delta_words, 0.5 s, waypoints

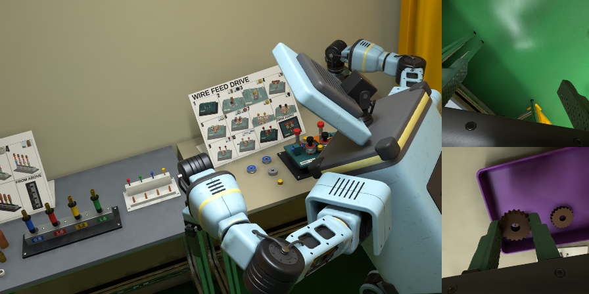R 338 1030 1874, -4 100 8, 91 1 41, 34. L -152 869 926, 0 100 0, -53 0 -85, 110. Base. Camera 1118, -8 54 83, 99 14 0

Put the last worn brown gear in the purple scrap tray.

R right 4 down 8 away 16 tipaway 0 close 34 L right 0 B500500500
